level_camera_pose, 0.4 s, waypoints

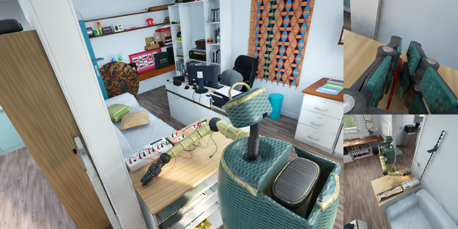R -351 1091 1016, -70 32 -63, -67 0 74, 11. Base. Camera 1954, -6 48 88, 99 13 0
R412773504430532437433500574011 B500500500

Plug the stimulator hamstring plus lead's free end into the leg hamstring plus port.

R430753532440567457442500581000
